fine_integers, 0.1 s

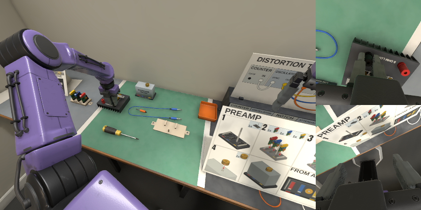R 477 -107 385, 0 0 -100, 0 -100 0, 94. L 420 589 63, 0 0 -100, -42 91 0, 16. Base. Head 36 46. Camera 116 47 623, 56 41 -72, 59 -81 0
47669,-10690,38453,-31414,23,-8,9400,42004,58861,6345,6691,-30680,-24,1599,0,0,0,6266,7994

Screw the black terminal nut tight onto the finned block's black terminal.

47663,-10677,38456,-31416,25,-14,9400,42017,58872,6333,6806,-30654,-22,2823,1,0,5,6263,7993
